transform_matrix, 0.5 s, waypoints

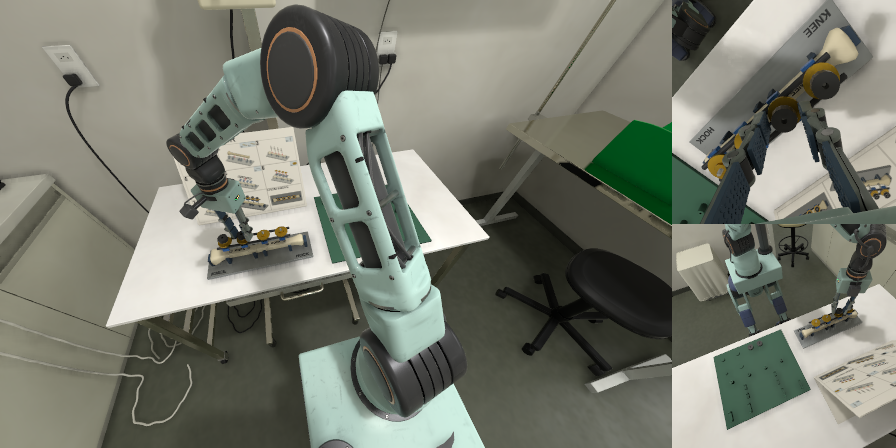R 463 285 896, 0 -1 -100, 48 88 -1, 36. Base. Camera -5 116 1421, 62 -16 -76, -26 -97 0
matrix: -0.876 0.482 0.003 0.463 0.482 0.876 -0.010 0.285 -0.007 -0.007 -1.000 0.896; gripper: 0.036
base: 0.000 0.000 0.000

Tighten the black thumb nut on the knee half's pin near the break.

matrix: -0.906 -0.424 0.004 0.462 -0.424 0.906 -0.004 0.285 -0.002 -0.005 -1.000 0.897; gripper: 0.000
